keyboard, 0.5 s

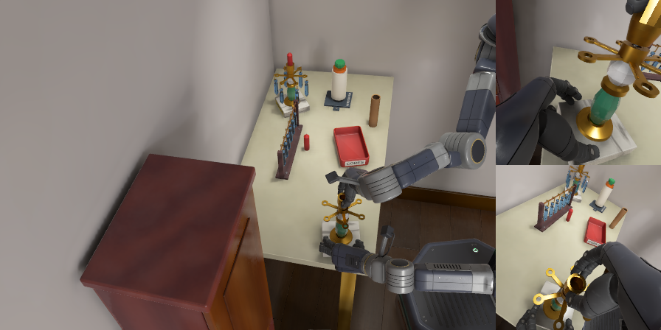R 150 1007 787, -26 96 3, 10 0 99, 24, tips 16 28 124, 24 67 125, 7 68 125, -10 43 56, -22 42 51. L 147 1172 757, 0 63 77, 99 8 -7, 76, tips 17 -1 125, 24 -92 125, 6 -92 125, -10 -40 66, -22 -39 60. Base. Camera 1215, -8 73 68, 99 11 0

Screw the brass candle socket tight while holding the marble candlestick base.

R> z7 thumb -3 -21 5 index 2 13 2 middle 1 15 4 L> x9 thumb 5 -3 1 index 0 1 0 middle 1 2 0 ring 0 0 -5 little 1 -1 -3
